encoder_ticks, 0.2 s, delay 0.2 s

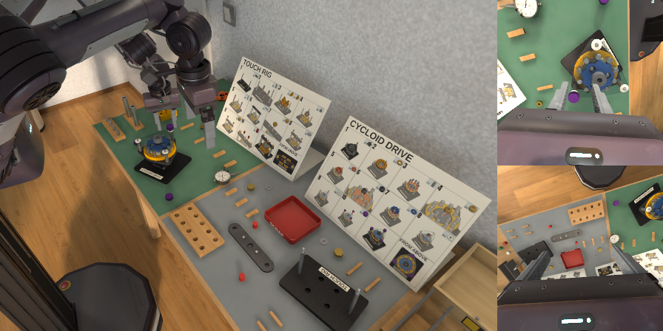R joints -31 146 46 95 -83 45 135, 485 -244 399, 0 0 -100, 0 100 0, 110. L joints 130 12 -146 105 -37 28 -103, 482 117 170, 0 0 -100, -99 14 0, 40. Torso joints 782. Base. Camera 300 -854 869, 33 65 -68, 89 -45 0
1691,3711,2574,3132,1102,2557,3588,110,3528,2188,382,3240,1623,2363,879,40,782,0,0,2048

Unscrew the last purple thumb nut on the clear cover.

1692,3710,2573,3132,1101,2557,3588,110,3495,2257,380,3210,1573,2348,445,40,782,0,0,2048
